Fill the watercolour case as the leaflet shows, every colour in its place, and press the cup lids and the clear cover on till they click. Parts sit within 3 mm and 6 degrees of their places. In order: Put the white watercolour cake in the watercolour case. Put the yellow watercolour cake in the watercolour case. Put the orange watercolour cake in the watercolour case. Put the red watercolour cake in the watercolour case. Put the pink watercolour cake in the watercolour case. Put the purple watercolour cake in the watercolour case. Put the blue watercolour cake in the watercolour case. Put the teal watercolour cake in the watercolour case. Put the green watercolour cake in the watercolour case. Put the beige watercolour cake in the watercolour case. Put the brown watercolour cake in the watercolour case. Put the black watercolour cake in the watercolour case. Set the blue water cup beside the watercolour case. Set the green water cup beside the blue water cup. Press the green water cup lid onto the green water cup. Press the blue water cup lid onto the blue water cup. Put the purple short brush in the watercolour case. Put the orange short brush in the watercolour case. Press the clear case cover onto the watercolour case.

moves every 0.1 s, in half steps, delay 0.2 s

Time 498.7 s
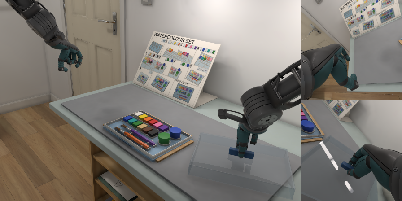C524 R570612414500600501533499594008t515536624i523559626m506559625r490540559e608492359 L423583507500600500455500411031t516485607i516421608m506457574r490460566e357464476

R472440519500504500500r500501499
R443448533500510500500
R419468550500514500500
R403488560500518500500r500501499
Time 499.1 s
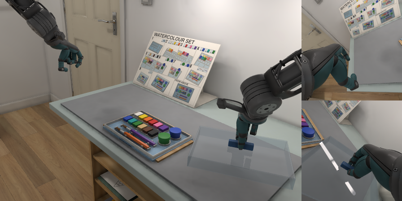C524 R565601418501600501536499593008t515536624i523559626m506559625r490542557e610489360 L423583507500600500455500411031t516485607i516421608m506457574r490460566e357464476

R398496564500520500500
R398498564500522500500e394596485
R400498562500522500500
R398498564500522502500
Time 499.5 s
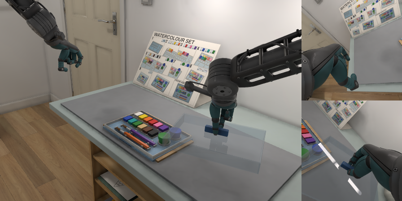C524 R547600428501600501547499588008t515536624i523559626m506559625r490543556e592507354 L423583507500600500455500411031t516485607i516421608m506457574r490460566e357464476

R398498562500524502500
R400498564502524500500
R400498562500522500500e377560539
R405498560500520500500e387550549
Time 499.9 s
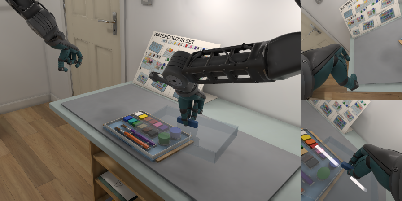C524 R527600440500600500561500580008t515536624i523559626m506559625r490543556e567522357 L423583507500600500455500411031t516485607i516421608m506457574r490460566e357464476

R409500556500518500500e397540552
R421506548502514500500
R435514540500510502500
R455522529500508502500
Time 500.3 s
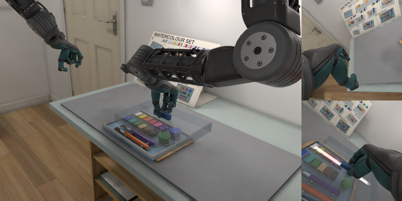C524 R506600453501600501572499570008t515536624i523559626m506559625r490543556e546531367 L423583507500600500455500411031t516485607i516421608m506457574r490460566e357464476

R476530515
R492526504
R500514500
hold
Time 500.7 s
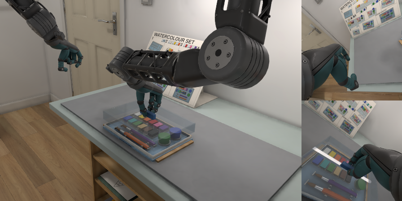C524 R500605457500600500574500567008t515536624i523559626m506559625r490543556e538533372 L423583507500600500455500411031t516485607i516421608m506457574r490460566e357464476

hold
R500498500
R500500500
R498506498
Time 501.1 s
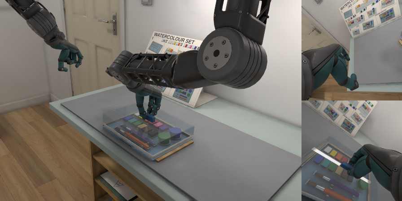C524 R500606457500600501574500567008t515536624i523559626m506559625r490543556e539533372 L423583507500600500455500411031t516485607i516421608m506457574r490460566e357464476

R498514498
R498516498
R500512500
R500506502
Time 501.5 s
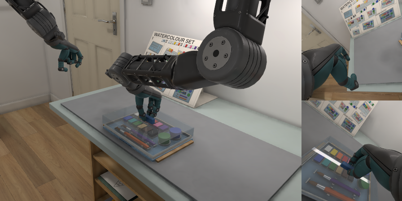C524 R500609457500600501574500567008t515536624i523559626m506559625r490543556e538533373 L423583507500600500455500411031t516485607i516421608m506457574r490460566e357464476

R500504500
hold
hold
hold
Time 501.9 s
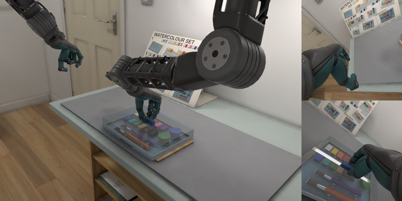C524 R500610457500600501574500567008t515536624i523559626m506559625r490543556e538533373 L423583507500600500455500411031t516485607i516421608m506457574r490460566e357464476

R500504500
R500510500
R500514500
R500518500
R500522500
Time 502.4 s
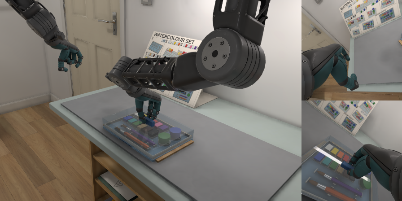C524 R500610457500600501574499567008t514535624i523558625m506559625r490543556e538534373 L423583507500600500455500411031t516485607i516421608m506457574r490460566e357464476

R500524498
R500522498
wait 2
R500512498
R500504498
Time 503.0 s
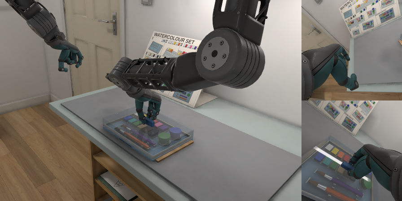C524 R500611457500600501574500567008t514535624i523558625m506558624r490543556e538534374 L423583507500600499455500411031t516485607i516421608m506457574r490460566e357464476

R500498498
R500494498
hold
hold
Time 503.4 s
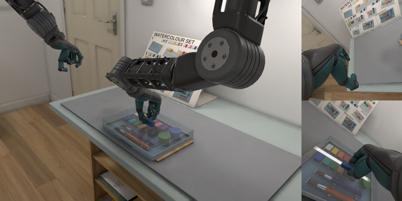C524 R500610457500600501574500567008t515535624i523559625m506559625r490543556e538534373 L423583507500600500455500411031t516485607i516421608m506457574r490460566e357464476

R500496500
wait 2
Rt501512496i499493498m500494497
Rt500501500i500499500m500499500
Rt500498500i500502500m500502500
Rt500496500i500504500m500504500
Rt500490499i500510499m500510499r500499502
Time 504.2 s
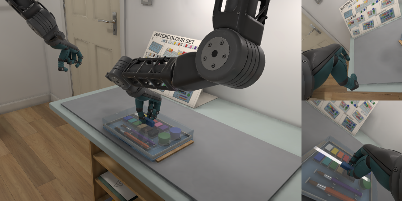C524 R500610457500600501574500567012t515533625i523560626m507560626r490543556e538533373 L423583507500600500455500411031t516485607i516421608m506457574r490460566e357464476

Rt500478500i500521500m500521500r500498506
Rt500479500i500521500m500520500r500497507
R500502500r500498506
Rr500500504
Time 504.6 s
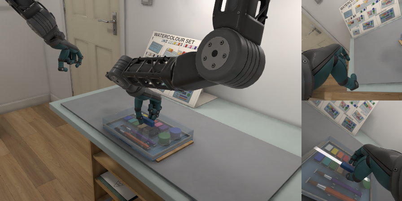C524 R500610457500600501574500567050t515514624i523579626m507579625r490541561e538533373 L423583507500600500455500411031t516485607i516421608m506457574r490460566e357464476

Ri501501500r500500503
hold
hold
hold
R500498500
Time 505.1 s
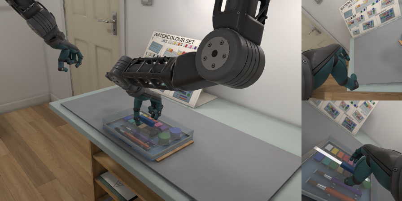C524 R500610457500600501574500567061t515509624i524584626m507584625r490540566e538533373 L423583507500600500455500411031t516485607i516421608m506457574r490460566e357464476

R500488500
R500470498
R504450500
R508430504e508492484
R526422513e516494486
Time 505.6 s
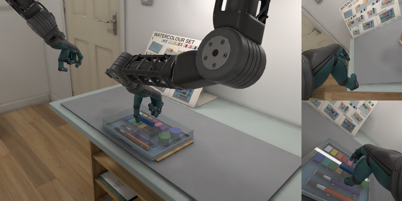C524 R500603457500600501574500567061t515509624i524584626m507584625r490540566e538533371 L423583507500600499455500411031t516485607i516421608m506457574r490460566e357464476

R553424527e526498489
R579440538e534504497
R591460544e552512511
R585476542e554512519
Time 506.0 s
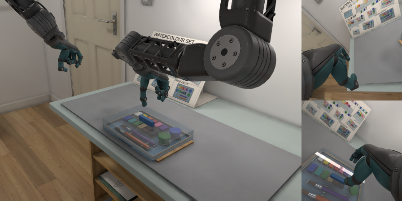C524 R512589463500600501574500567061t515509624i524584626m507584625r490540566e543532369 L423583507500600500455500411031t516485607i516421608m506457574r490460566e357464476

R573486538e544508517
R547490525e524504511
R524496511
hold
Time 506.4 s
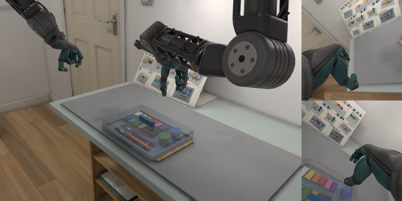C524 R524586469500600501574500567061t515509624i524584626m507584625r490540566e552534372 L423583507500600500455500411031t516485607i516421608m506457574r490460566e357464476

hold
hold
hold
hold
